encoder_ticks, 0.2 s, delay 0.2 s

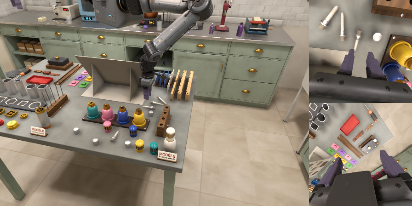R joints -12 137 12 101 -73 43 119, 425 -459 493, 0 0 -100, 0 -100 0, 94. L joints 72 109 -124 137 -44 -28 41, 130 412 104, 2 -3 -100, 88 48 0, 32. Torso joints 753. Base. Camera 768 1131 751, -56 -58 -59, -72 69 0
1909,3607,2185,3202,1214,2542,3397,94,2862,3292,637,3609,1552,1725,2516,32,753,0,0,2048

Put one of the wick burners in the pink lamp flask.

1907,3604,2185,3205,1216,2538,3400,94,2677,3200,545,3582,1879,1657,2439,32,756,0,0,2048
